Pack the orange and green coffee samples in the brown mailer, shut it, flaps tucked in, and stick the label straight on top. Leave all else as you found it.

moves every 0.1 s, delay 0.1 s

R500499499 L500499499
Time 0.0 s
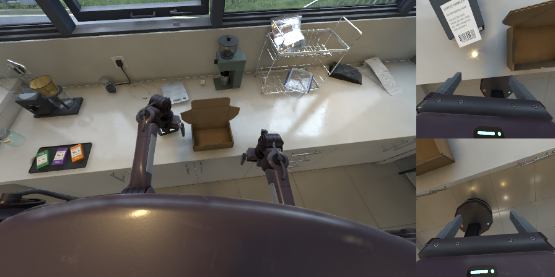C560 R552682313500600500600500491110e552628222 L450673350500600500600500492110e445625261

B500502501
B501506502
B503512504
B504518506
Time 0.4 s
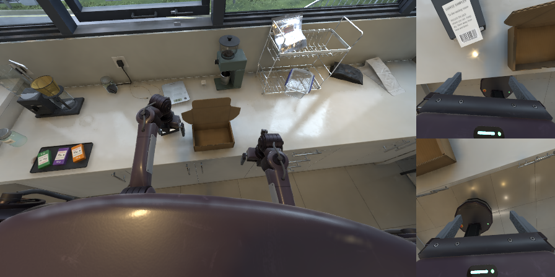C560 R551682313500600500600500491110e552628222 L450672350500600500600500492110e444625262

B504523509
B505529511
B507534512
B508539514
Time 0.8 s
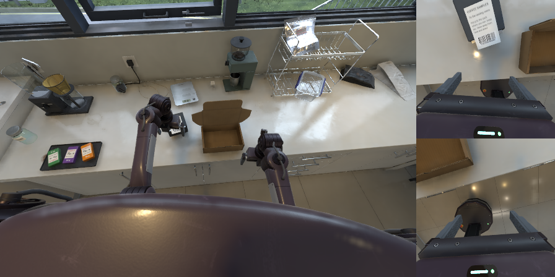C560 R551682313500600500600500491110e554628221 L450673350500600500600500492110e446625261

B508544516
B509548517
B509552519
B510555520
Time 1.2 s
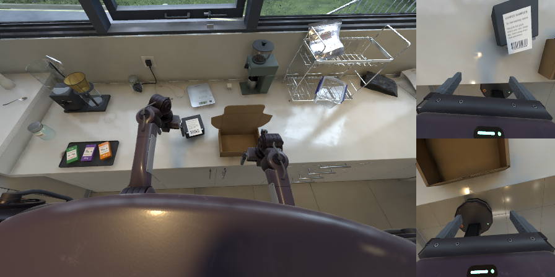C560 R551682313500600500600500491110e555628221 L450673350500600500600500492110e447625261

B510558521
B511561522
B511563523
B512564523
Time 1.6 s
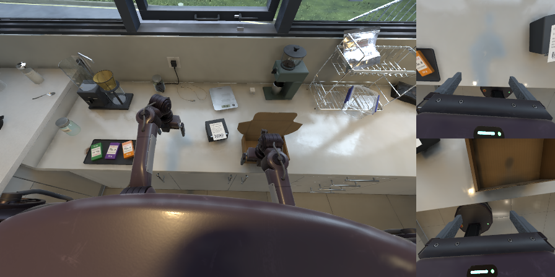C560 R552682313500600500600500491110e555628220 L450673350500600500600500492110e448625261

B512565524
B512565524
B512565524
B512565523
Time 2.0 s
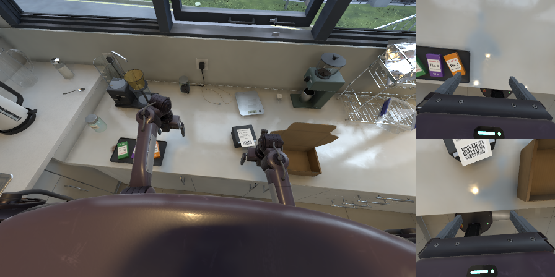C561 R552682312500600500600500491110e556628220 L450673349500600500600500492110e449625260

B511564523
B511562523
B511560522
B510557521
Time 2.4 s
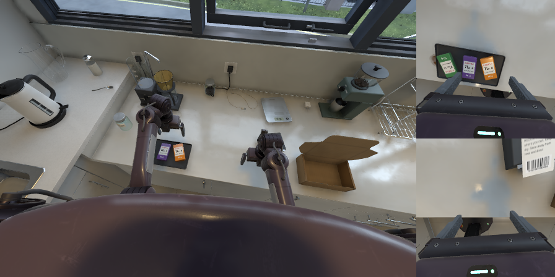C560 R552682312500600500600500491110e556628220 L450673350500600500600500492110e449625260

B510554520
B509551518
B508547516
B508542515
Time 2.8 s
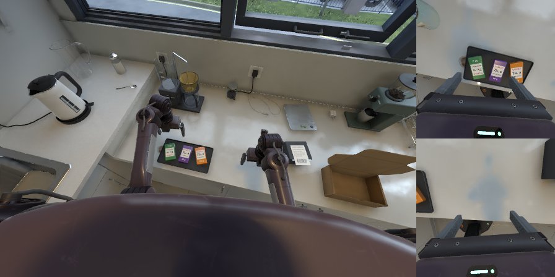C561 R552682312500600500600500491110e556628220 L450673349500600500600500492110e448625260

B507537514
B506533512
B505527510
B505522508
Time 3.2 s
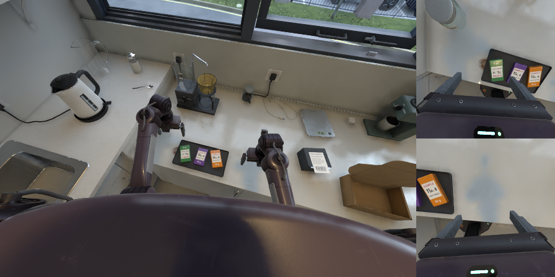C560 R552682312500600500600500491110e555628221 L451673349500600500600500492110e447625261

B504516506
B502510504
B501504502
hold
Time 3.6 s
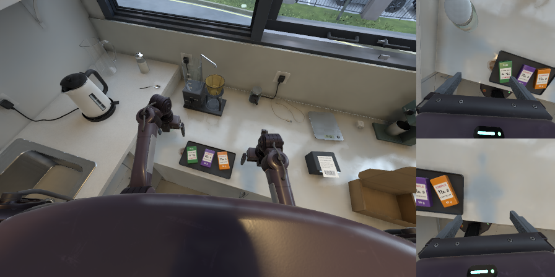C561 R552682312500600500600500491110e554628221 L451673349500600500600500492110e446625261

hold
hold
hold
hold
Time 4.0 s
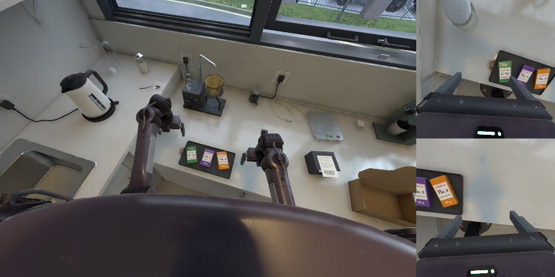C560 R552682313500600500600500491110e552628222 L450673350500600500600500492110e444625261

R491503503502498500466 L505506498508501496466
R482508506505496500500 L513512495516501492500
R473513509507495500500 L521519489516500491500
R465516513509495500500 L526525485513499491500
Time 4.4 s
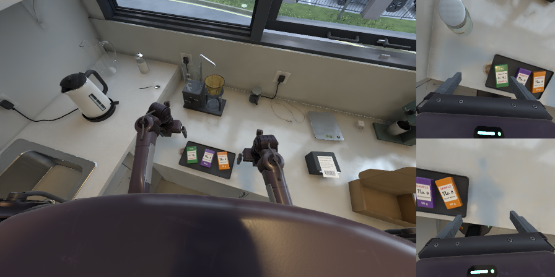C561 R546685315500600505600500495110e553628221 L454677348508599515599494491110e444627254

R458519517510496500500 L528531481507496495500
R455521519510496500500 L529534480501493499500
R458520517509494500500 L526532482500490503500
R464517515508494500500 L521527484501488506500
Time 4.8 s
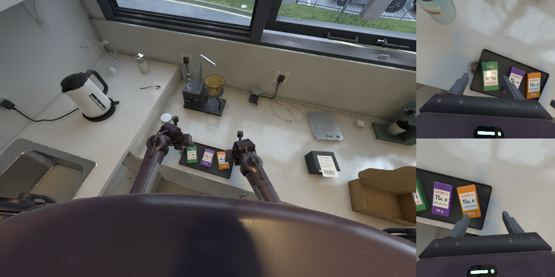C560 R528694323500598518600500502076e557628227 L467691341511597523599489498076e438628243

R472511510506495501500 L514520486502490508500
R481506506504496501500 L509512490501492507500
R491503502 L504505494500496504500
hold
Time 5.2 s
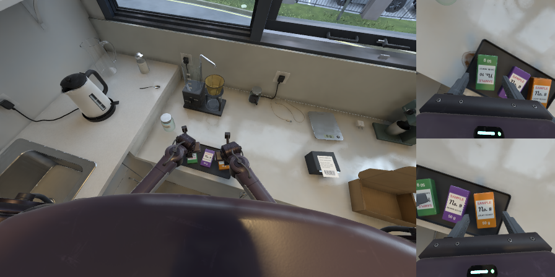C560 R517699327498597526600499509076e556628232 L472699336497597525599500512076e429627245

hold
R500499499500499500500
hold
hold
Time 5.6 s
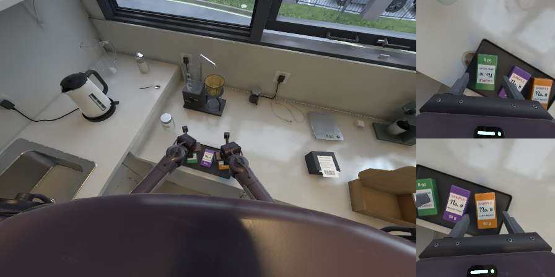C560 R517699327498597526599500510076e556628232 L472699336497597525599500512076e429627245

hold
L501499498
R501499498
hold
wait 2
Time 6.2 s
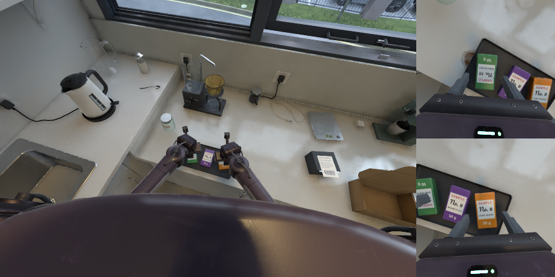C560 R517699327498597526599500510076e556628232 L473699336497597525599500512076e429627245

R500507500 L500506499
R500514500 L500514500
R500518501 L501518501
R500519502 L501519502
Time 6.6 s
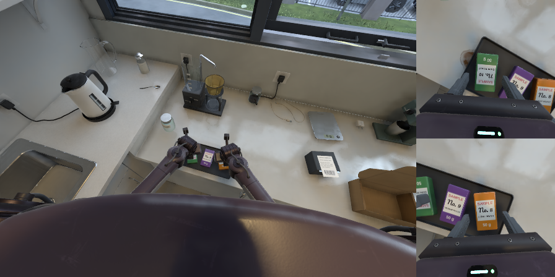C560 R517703327498597526599499510076e555628233 L473703336497597525599500512076e429627246

R500516502 L500516502
R500511501 L500512501
R500505500 L500506499
R500501499
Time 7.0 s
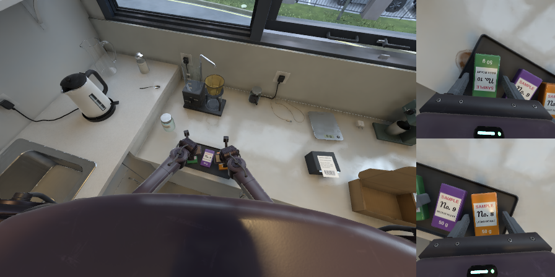C560 R517710328498597526599499510076e554628235 L473710337497597525599500512076e431627248

L500499499
hold
R500499499500500500477 L500499500501500500477
hold
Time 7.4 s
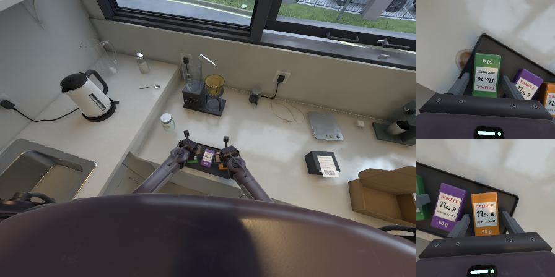C560 R517710328498597526599499510076e553628236 L473710337497597525599500512076e431627249

hold
hold
hold
hold
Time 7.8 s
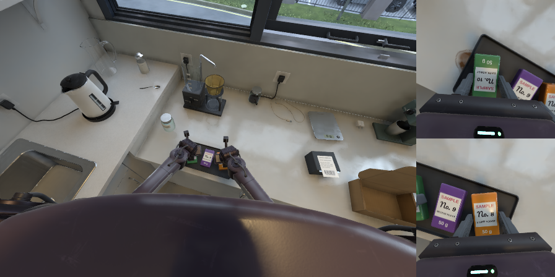C560 R517710328498597526599500510058e553628235 L473710337497596526599500512057e431627248

R501498499 L500498499
R501490499 L500488499
R500479499 L499477499499501501500
R498466501500502501500 L494465498497504505500
